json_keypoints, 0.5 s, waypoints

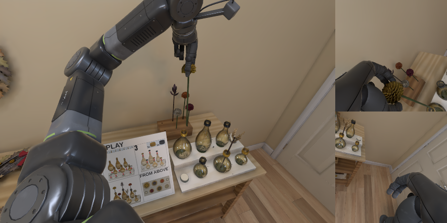R 347 -399 1265, 0 0 -100, 90 43 0, 43, tips 15 18 124, 24 76 126, 7 76 125, -10 40 66, -21 39 60. L 446 325 1326, 4 1 -100, -87 -50 -4, 39, tips 15 -20 124, 24 -73 126, 6 -74 125, -10 -40 64, -21 -39 58. Base. Head 43 37. Camera 54 58 1496, 58 55 -60, 68 -73 0
{"right": {"points": [346.4, -398.7, 1385.4, 318.0, -412.2, 1265.4, 375.1, -385.0, 1265.5], "thumb": [15.1, 17.7, 124.5], "index": [23.9, 76.1, 125.6], "middle": [6.7, 76.0, 125.1], "ring": [-10.1, 40.2, 66.1], "little": [-21.0, 38.9, 59.6]}, "left": {"points": [441.1, 323.6, 1445.9, 420.3, 310.0, 1324.8, 471.2, 339.3, 1327.1], "thumb": [15.4, -19.8, 124.5], "index": [24.0, -73.5, 125.7], "middle": [6.2, -73.6, 125.3], "ring": [-9.5, -40.3, 64.5], "little": [-21.1, -39.4, 58.1]}, "base": [0.0, 0.0, 0.000], "head": [0.751, 0.645]}

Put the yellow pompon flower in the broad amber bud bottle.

{"right": {"points": [346.5, -397.6, 1385.5, 318.0, -411.2, 1265.4, 375.2, -383.9, 1265.5], "thumb": [15.2, 18.4, 124.6], "index": [23.8, 75.4, 125.6], "ring": [-10.1, 40.6, 65.9], "little": [-21.3, 39.1, 58.9]}, "left": {"points": [438.8, 318.5, 1443.9, 418.4, 305.0, 1323.0, 467.4, 333.0, 1324.8], "thumb": [15.8, -21.1, 124.4], "index": [23.9, -72.3, 125.6], "middle": [6.2, -72.8, 125.2], "ring": [-9.6, -40.1, 63.9], "little": [-21.1, -39.4, 59.1]}}
